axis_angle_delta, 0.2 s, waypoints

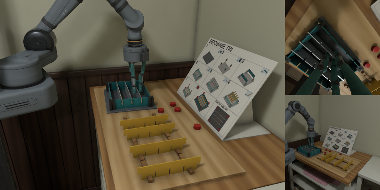R 508 -20 54, 1 -1 -100, 93 -36 1, 22. Base. Camera -9 -873 470, 50 77 -41, 84 -54 0

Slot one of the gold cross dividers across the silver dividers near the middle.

position: -0.1 -0.3 2.5; rotation: 0.00 0.00 1.00 0.5
